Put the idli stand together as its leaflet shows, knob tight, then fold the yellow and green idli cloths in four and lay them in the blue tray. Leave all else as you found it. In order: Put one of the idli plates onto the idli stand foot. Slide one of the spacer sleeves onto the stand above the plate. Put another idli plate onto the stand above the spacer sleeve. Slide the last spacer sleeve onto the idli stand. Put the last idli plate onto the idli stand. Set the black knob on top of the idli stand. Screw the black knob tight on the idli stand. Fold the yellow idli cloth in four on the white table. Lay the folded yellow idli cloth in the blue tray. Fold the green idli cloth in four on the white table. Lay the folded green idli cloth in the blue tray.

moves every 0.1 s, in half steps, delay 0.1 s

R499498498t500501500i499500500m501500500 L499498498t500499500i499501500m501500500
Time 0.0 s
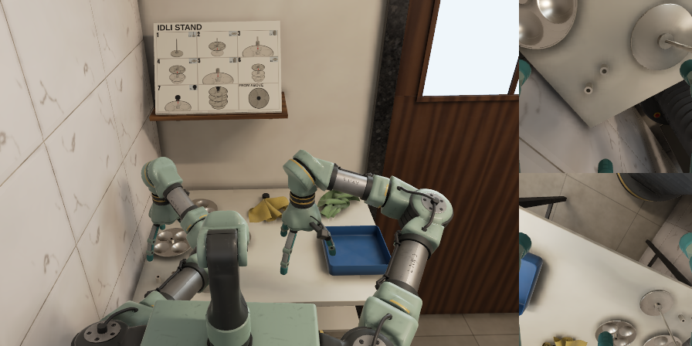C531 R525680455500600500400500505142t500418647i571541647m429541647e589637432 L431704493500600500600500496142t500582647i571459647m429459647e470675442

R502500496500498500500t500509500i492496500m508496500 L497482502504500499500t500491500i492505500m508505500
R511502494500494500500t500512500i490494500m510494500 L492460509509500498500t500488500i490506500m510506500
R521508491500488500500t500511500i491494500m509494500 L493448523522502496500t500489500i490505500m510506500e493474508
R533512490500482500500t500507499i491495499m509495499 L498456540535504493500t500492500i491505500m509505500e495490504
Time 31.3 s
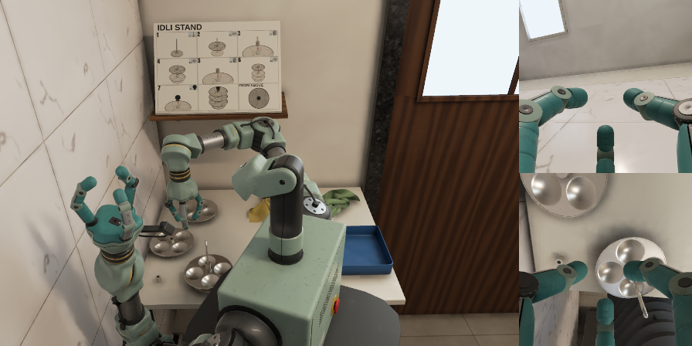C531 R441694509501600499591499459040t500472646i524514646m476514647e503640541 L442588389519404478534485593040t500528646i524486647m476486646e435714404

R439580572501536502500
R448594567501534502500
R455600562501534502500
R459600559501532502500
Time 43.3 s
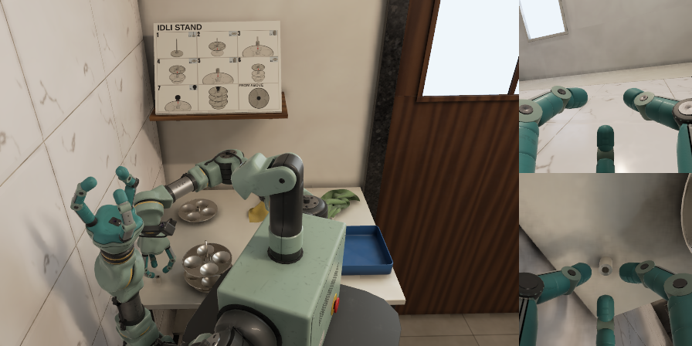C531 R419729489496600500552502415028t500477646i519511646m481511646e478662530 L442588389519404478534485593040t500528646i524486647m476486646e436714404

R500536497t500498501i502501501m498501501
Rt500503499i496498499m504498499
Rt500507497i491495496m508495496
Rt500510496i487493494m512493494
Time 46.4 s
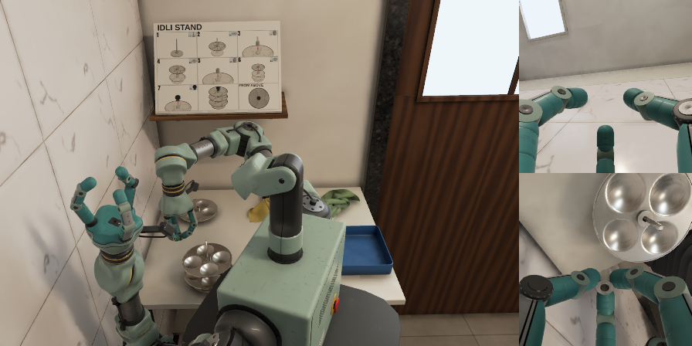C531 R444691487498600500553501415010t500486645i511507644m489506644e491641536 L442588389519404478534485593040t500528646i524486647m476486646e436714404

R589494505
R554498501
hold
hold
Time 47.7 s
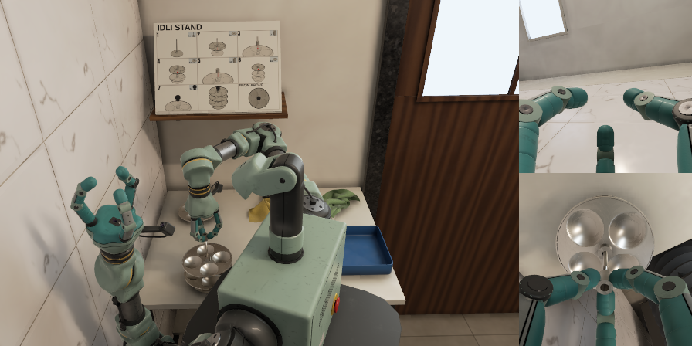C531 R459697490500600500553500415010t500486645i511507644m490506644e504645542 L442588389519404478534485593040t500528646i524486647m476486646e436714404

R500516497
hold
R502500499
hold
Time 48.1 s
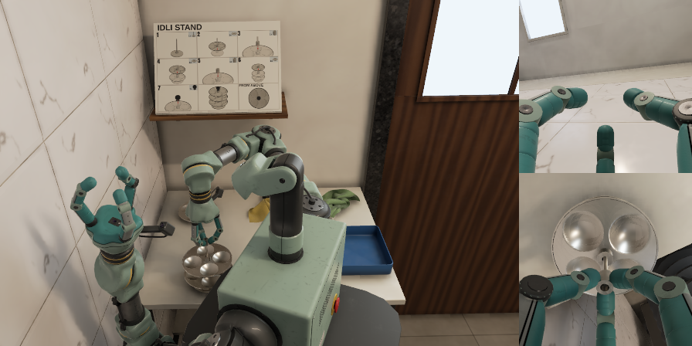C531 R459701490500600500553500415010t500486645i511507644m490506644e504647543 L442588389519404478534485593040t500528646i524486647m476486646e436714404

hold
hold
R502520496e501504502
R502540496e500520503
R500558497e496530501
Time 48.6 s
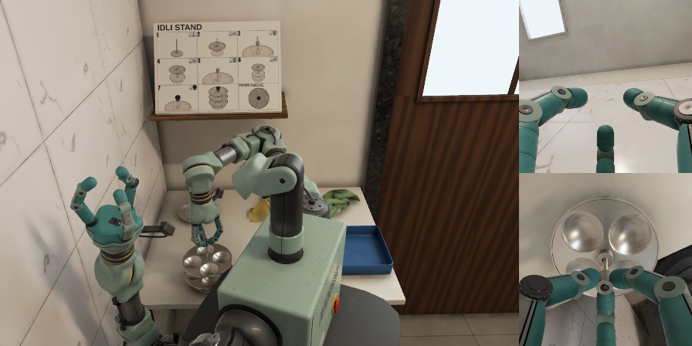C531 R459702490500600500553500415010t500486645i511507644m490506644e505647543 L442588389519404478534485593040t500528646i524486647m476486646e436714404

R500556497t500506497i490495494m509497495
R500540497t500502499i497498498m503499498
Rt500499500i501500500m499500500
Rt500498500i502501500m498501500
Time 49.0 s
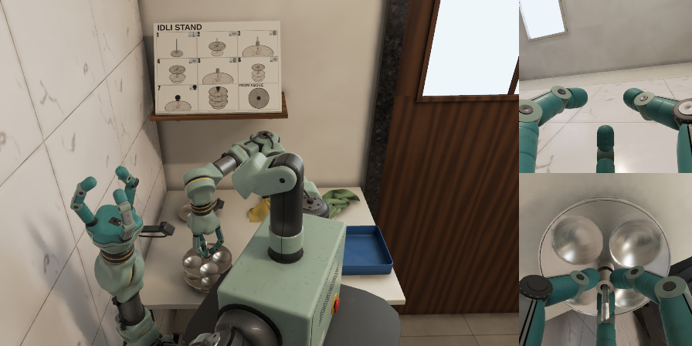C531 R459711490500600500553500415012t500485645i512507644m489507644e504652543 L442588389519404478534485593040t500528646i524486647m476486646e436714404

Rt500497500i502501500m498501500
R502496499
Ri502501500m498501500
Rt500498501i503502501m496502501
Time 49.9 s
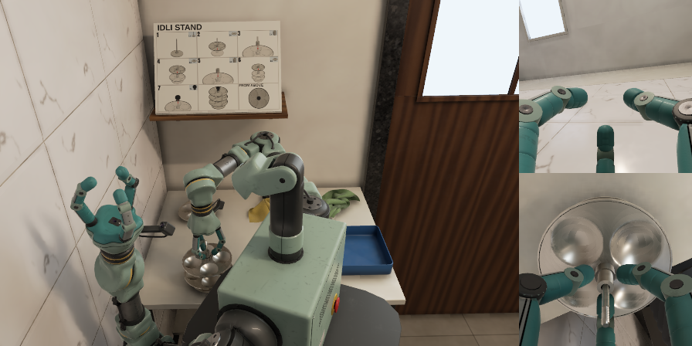C531 R459711490500600500553500415027t500478647i519511647m481511646e504652543 L442588389519404478534485593040t500528646i524486647m476486646e436714404

Ri501500500
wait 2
R502472496
R500444497
R499406498
R496392505t500496500i503502500m496502500
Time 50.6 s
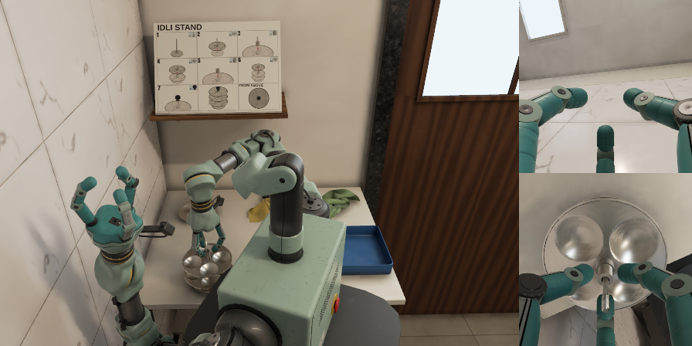C531 R459706490500600500553500415027t500478647i519511647m481511646e504650543 L442588389519404478534485593040t500528646i524486647m476486646e436714404

R482414536t500494500i505503500m494503500
R467454573
R453492604t500497500
R449508617
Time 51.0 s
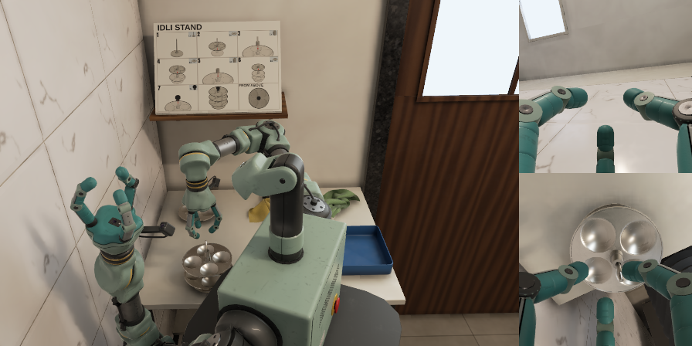C531 R454694500500600500553500415039t500473647i524513647m476514646e509643543 L442588389519404478534485593040t500528646i524486647m476486646e436714404

R446514620
R446518617
R448524616
R451534613
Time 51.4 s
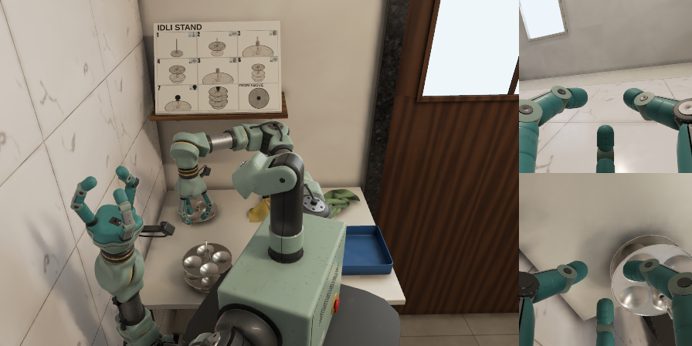C531 R446697517501600499553499415040t500472647i524514647m476514646e511644544 L442588389519404478534485593040t500528646i524486647m476486646e436714404

R453546609
R455558605
R460570599
R463580594
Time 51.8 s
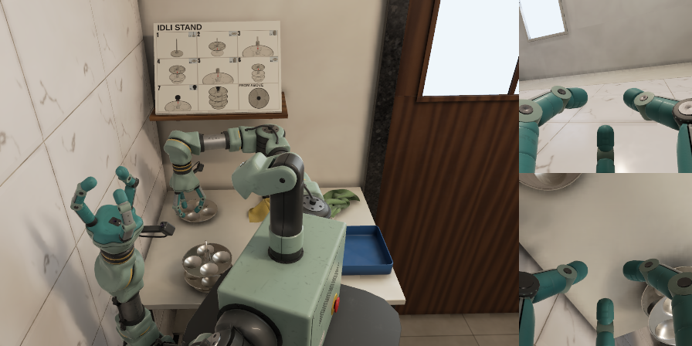C531 R438705536501600499553499415040t500472647i524514647m476514646e508647544 L442588389519404478534485593040t500528646i524486647m476486646e436714404

R470586589
R475588589
R487578598
R500562606
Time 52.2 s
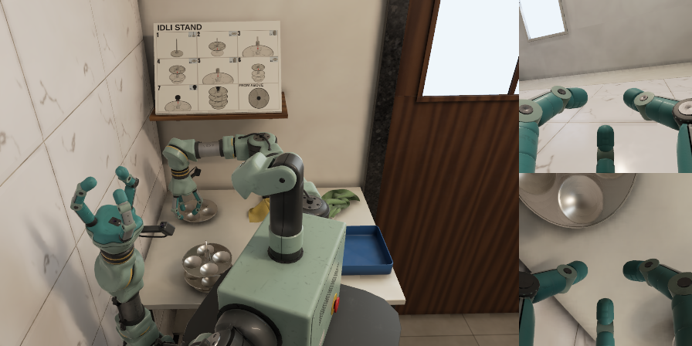C531 R432721554501600499553499415040t500472647i524514647m476514646e502655542 L442588389519404478534485593040t500528646i524486647m476486646e436714404

R516534613
R529510614
R534490597
R532484574
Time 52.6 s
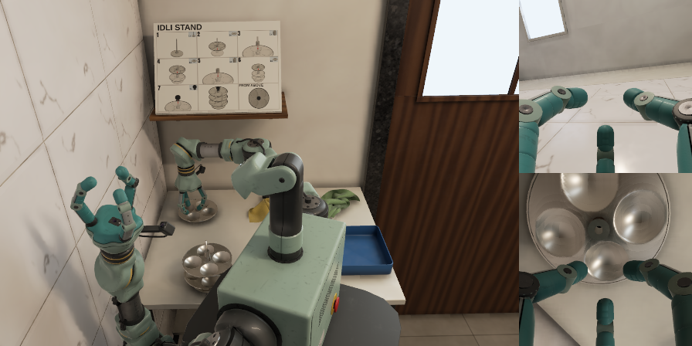C531 R435726571500600499553499415040t500472647i524514647m476514646e499657541 L442588389519404478534485593040t500528646i524486647m476486646e436714404

R520484540
hold
hold
hold
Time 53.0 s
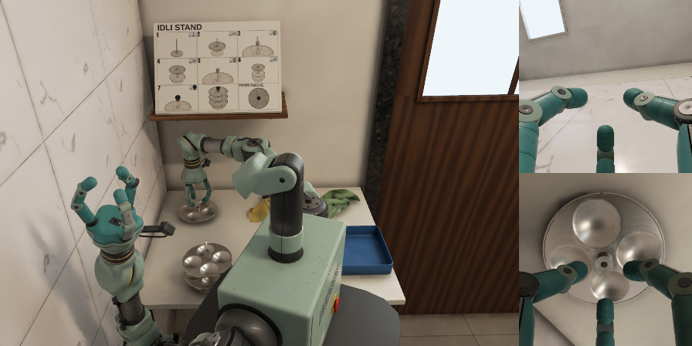C531 R438724578500600500553500415040t500472647i524514647m476514646e498657541 L442588389519404478534485593040t500528646i524486647m476486646e436714404

hold
R503516500t500503500i497499500m503499500
R502536503t500504499i494497498m505497499
R502550503t500503500i498499500m502499500
R500548500t500505498i494497498m505497498
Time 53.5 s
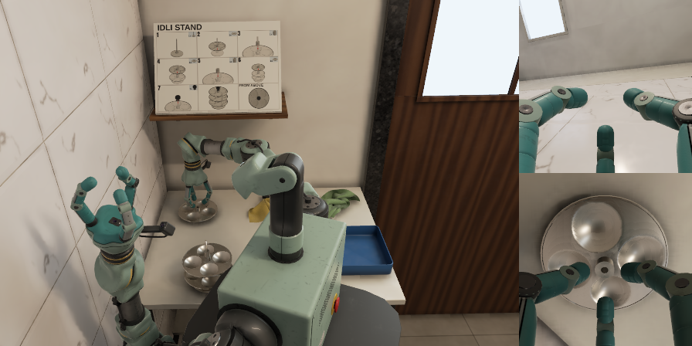C531 R438727579500600500553500415033t500475646i521512646m479512646e498658541 L442588389519404478534485593040t500528646i524486647m476486646e436714404

R502530499t500510496i488493495m512493495
Rt500499501i501501501m499500501
hold
Ri508504503m493504503
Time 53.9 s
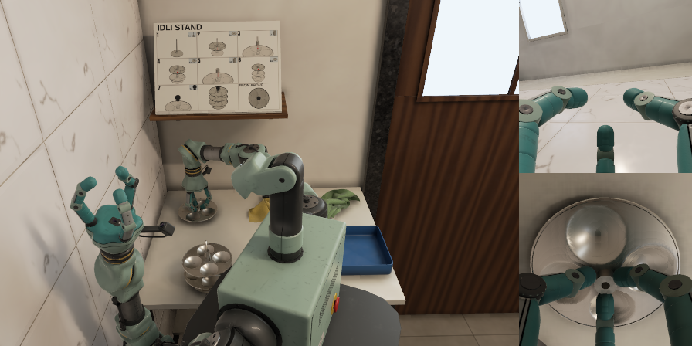C531 R438733579500600500553500415024t500479645i516510645m483509645e496662540 L442588389519404478534485593040t500528646i524486647m476486646e436714404

Ri503502501m497502501
Rt500505500i496497500m504498500
Ri496497500
Rt500506500i495497500m505498500
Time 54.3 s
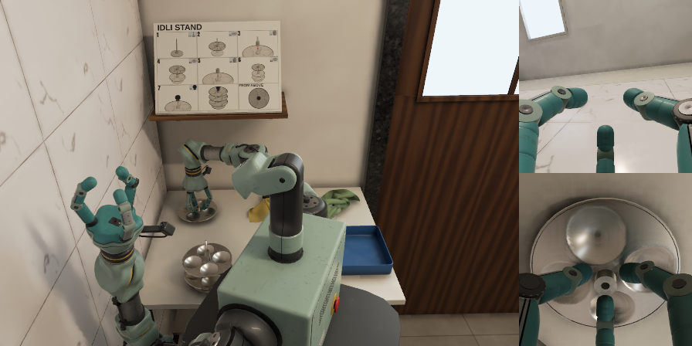C531 R438733579500600500553500415028t500478647i519511647m480511647e496662540 L442588389519404478534485593040t500528646i524486647m476486646e436714404

Rt500505500i495497500m505498500
Rt500504500i495498500m504498500
Rt500503498i496498498m504498498
Rt500509495i489494493m511493493
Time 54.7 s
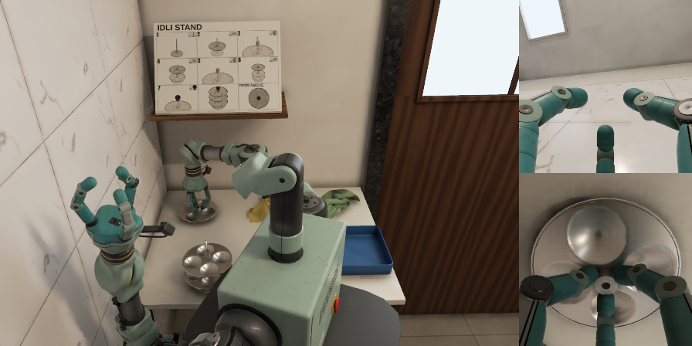C531 R438733579500600500553500415018t500483647i515508647m485509647e496662540 L442588389519404478534485593040t500528646i524486647m476486646e436714404

Rt500514492i483490488m518489488
Rt500515493i482490489m518489489
Rt500513494i485491491m516491491
Rt500510495i488493493m513493493
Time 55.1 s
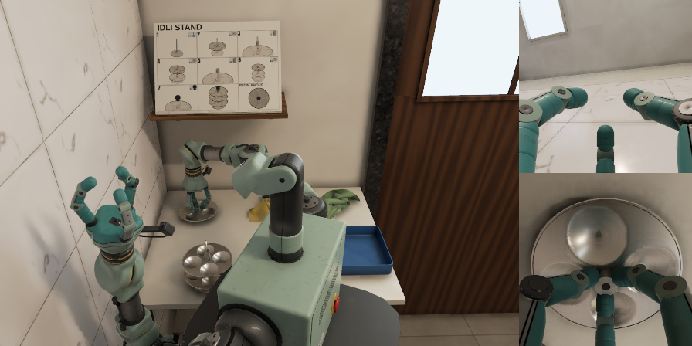C531 R438733579500600500553500415015t500485646i513508645m486508645e496662540 L442588389519404478534485593040t500528646i524486647m476486646e436714404

hold
R502496496i487493493
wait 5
R504494495
hold
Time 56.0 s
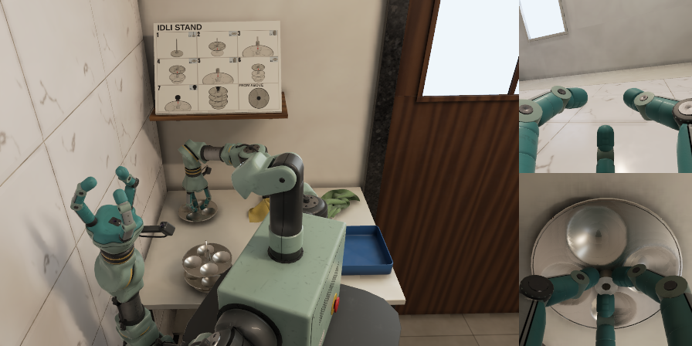C531 R438733579500600500553500415016t500485646i514508646m486508645e496662540 L442588389519404478534485593040t500528646i524486647m476486646e436714404

hold
hold
R501472492
R500450480500498500500
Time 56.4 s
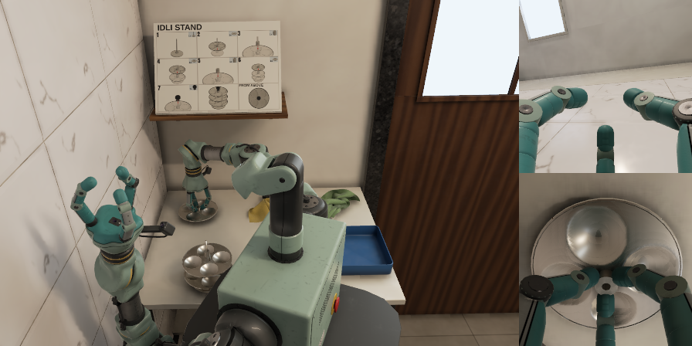C531 R438733579500600500553500415016t500485646i514508646m486508645e497662540 L442588389519404478534485593040t500528646i524486647m476486646e436714404

R495444444500492500500
R490456407500486500500
R486468380500482500500t500512494i485491492m515492492
R483470369500482500500t500514493i483490490m517491490
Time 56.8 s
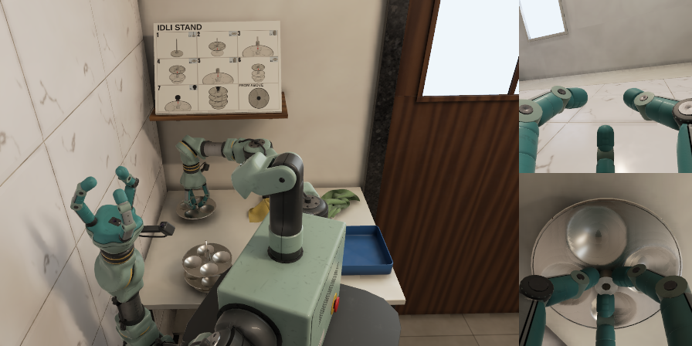C531 R437726573500600500556500417016t500485646i514508646m486508645e501658542 L442588389519404478534485593040t500528646i524486647m476486646e436714404

R483460372500482500500t500515492i481489488m519489488
R480448375500480500500
R480434382498480501500
R478426386497480500500m518489489
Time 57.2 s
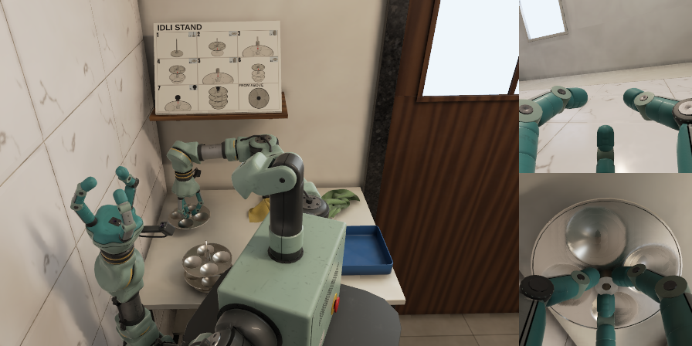C531 R434719549500600501565501424015t500485646i514507646m486508645e504653543 L442588389519404478534485593040t500528646i524486647m476486646e436714404

R479422387497480500500e470458487
R478422389499482498500e461452482
R479422387500482500500e457456480
R479422387500482500500e455456477
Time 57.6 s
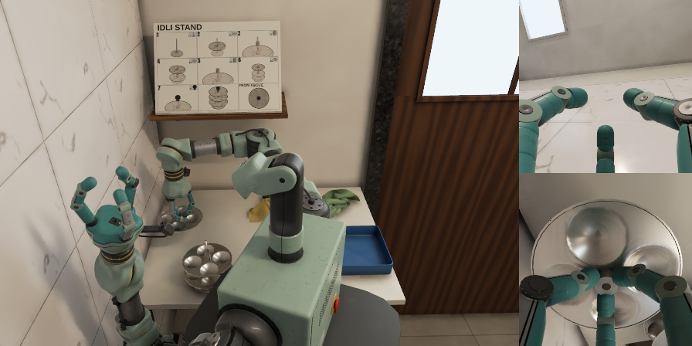C531 R430709533500600500573500431015t500485646i514507646m486508645e501648542 L442588389519404478534485593040t500528646i524486647m476486646e436714404

R481424386500480500500
R485428385500480500500
R493438379499480498500
R502450375499480498500
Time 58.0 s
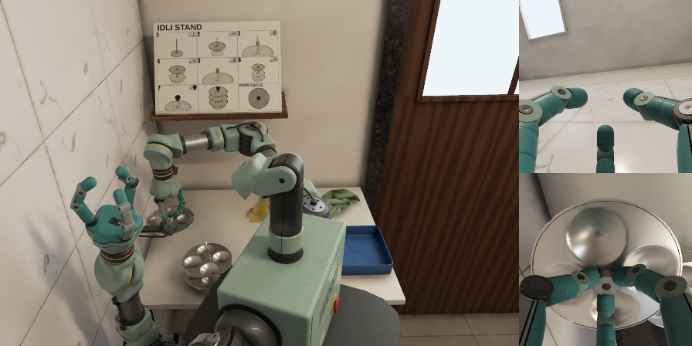C531 R427697515499600501580501440015t500485646i514507646m486508645e494640538 L442588389519404478534485593040t500528646i524486647m476486646e436714404

R514466371500478500500
R521480373500480500500
R526492392500482500500
R524498416497488500500
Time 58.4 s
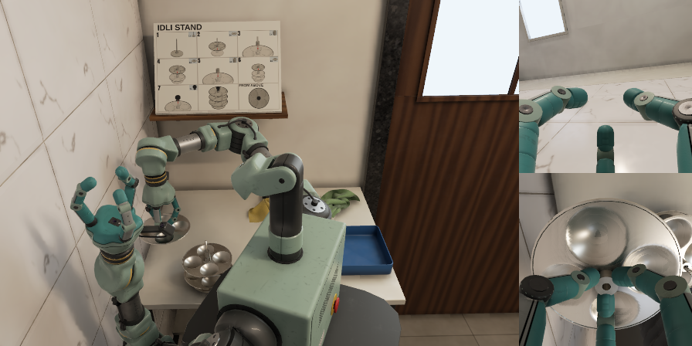C531 R428690494500600501586501450015t500485646i514507646m486508645e486636533 L442588389519404478534485593040t500528646i524486647m476486646e436714404

R517500449
hold
R504498492500498500500
hold
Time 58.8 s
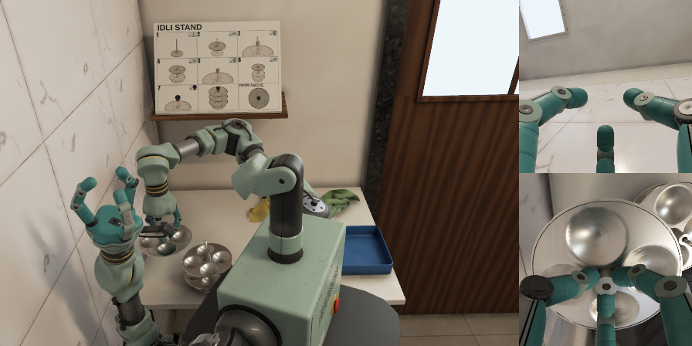C531 R431690484500600500589500454015t500485646i514507646m486508645e483636531 L442588389519404478534485593040t500528646i524486647m476486646e436714404

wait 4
R500498497
hold
hold
R525498503
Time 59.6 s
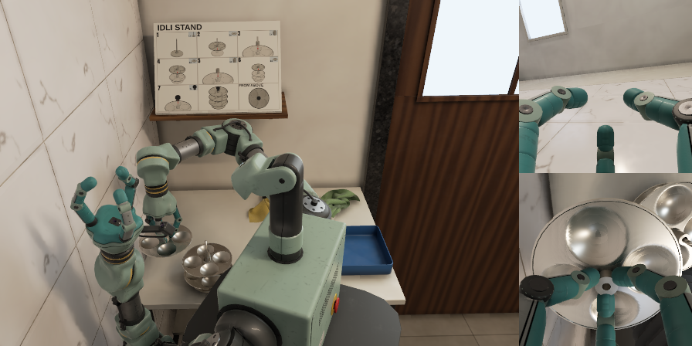C531 R431691484500600500589500455015t500485646i514507646m486508645e483636531 L442588389519404478534485593040t500528646i524486647m476486646e436714404

R553500510
R586500517
R603500522500498500500
R611500523
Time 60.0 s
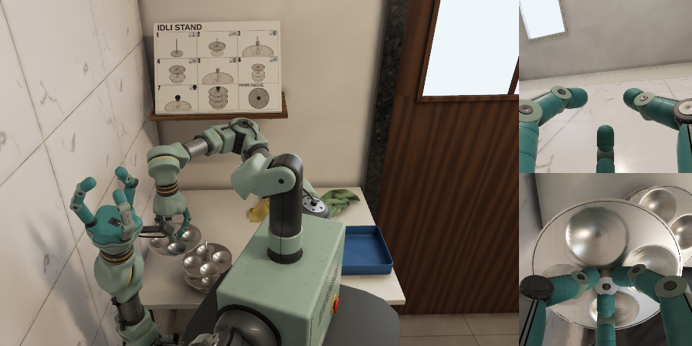C531 R440691486500600500589500455015t500485646i514507646m486508645e488637534 L442588389519404478534485593040t500528646i524486647m476486646e436714404

R607502521
R585508516
R557514509
R531522504
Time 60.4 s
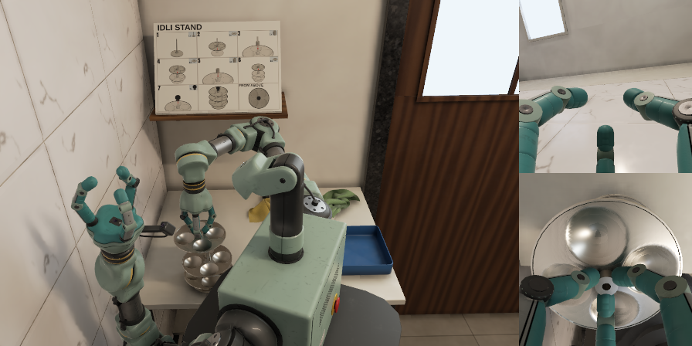C531 R456692490499600500590501456015t500485646i514507646m486508645e502639541 L442588389519404478534485593040t500528646i524486647m476486646e436714404

R513526500
R504528499
R500524497
R500516497
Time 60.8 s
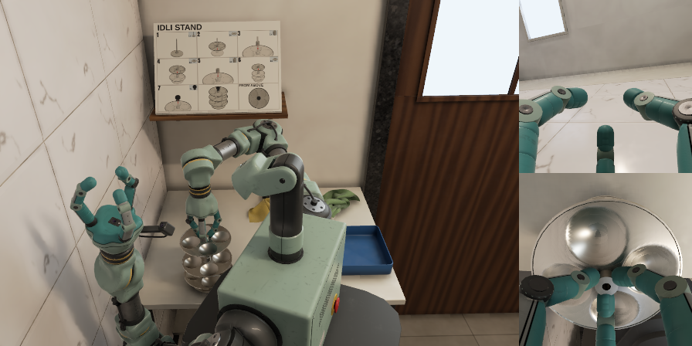C531 R459697490500600500590500456015t500485646i514507646m486508645e505642542 L442588389519404478534485593040t500528646i524486647m476486646e436714404

hold
R500500497500498500500
hold
hold
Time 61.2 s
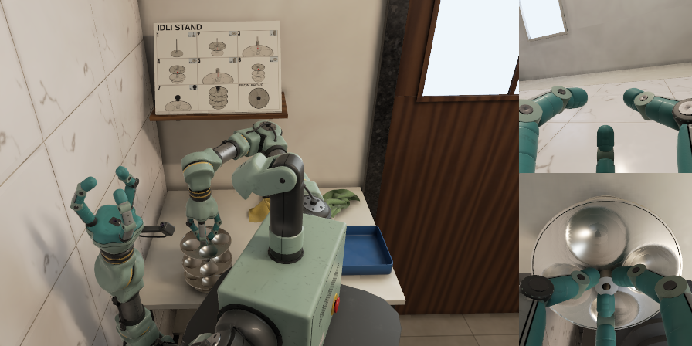C531 R459699490500600500590500456015t500485646i514507646m486508645e505643542 L442588389519404478534485593040t500528646i524486647m476486646e436714404

hold
R502506496
R502516496
R502524496
R502524499t500511494i485492491m514492492
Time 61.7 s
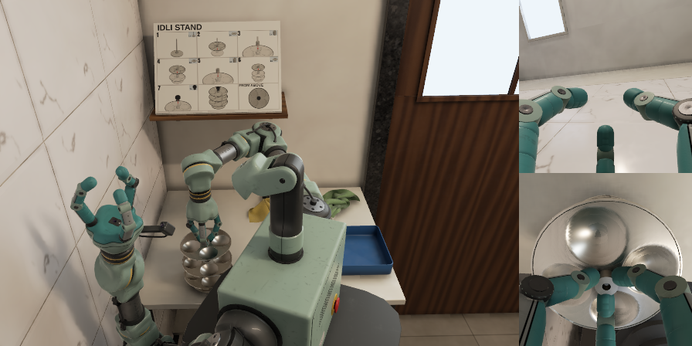C531 R458701490500600500590500456015t500485646i514507646m486508645e505645542 L442588389519404478534485593040t500528646i524486647m476486646e436714404

Rt500504499i495497498m505497498
R502506499t500499500i501500500m499500500
Rt500498500i502501500m498501500
Rt500497500i502502500m498501500
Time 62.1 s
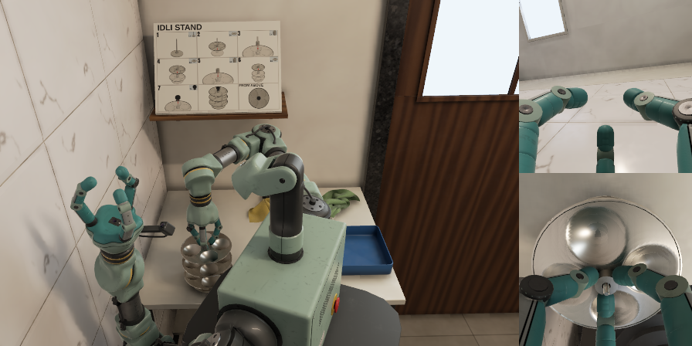C531 R459703490500600500590500456018t500483646i515508646m485509646e505646543 L442588389519404478534485593040t500528646i524486647m476486646e436714404

Rt500496500i503502500m497502500
Rt500494500i505503500m495503500
Rt500495500
hold
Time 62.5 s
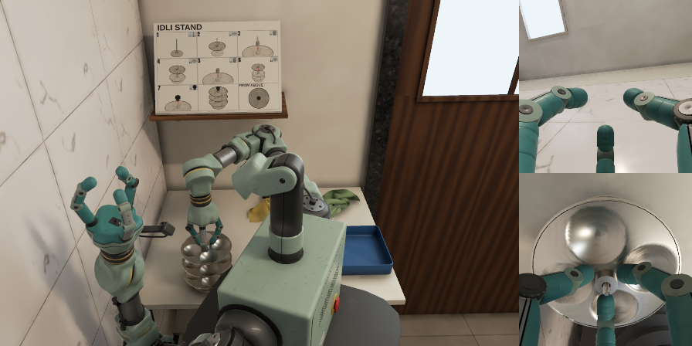C531 R459703490500600500590500456028t500478646i519511646m481511646e505646543 L442588389519404478534485593040t500528646i524486647m476486646e436714404

Ri502501501m498501501
hold
Rt500499500
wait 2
R500468497
R504442502t500495501i504502500m496502500
R519432528501492502500t500493501i506504500m494503500
